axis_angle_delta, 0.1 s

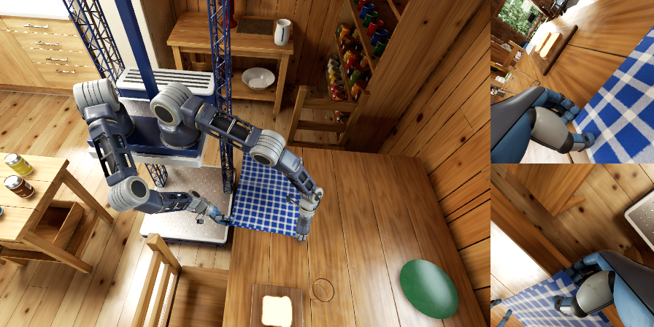R 391 357 1, 10 99 0, 0 0 -100, 34, tips 13 16 104, 18 62 105, 3 64 105, -11 62 102. L 421 657 13, -1 0 -100, -99 10 1, 34, tips 13 -14 105, 17 -60 106, 3 -61 106, -10 -60 103. Camera 866 434 1116, -59 -3 -81, -9 100 2

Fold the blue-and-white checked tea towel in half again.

right position: 0.0 0.1 0.1; rotation: 0.94 -0.02 -0.33 0.2; gripper: 2.7; thumb: 0.0 0.4 0.0; index: 0.0 -0.5 0.0; middle: 0.0 -0.4 0.1; ring: 0.0 -0.5 0.0
left position: -0.3 -0.1 -0.4; rotation: -0.28 -0.94 -0.17 0.4; gripper: 2.4; thumb: -0.1 -0.4 0.0; index: 0.0 0.6 0.0; middle: 0.0 0.6 0.0; ring: 0.0 0.6 0.0
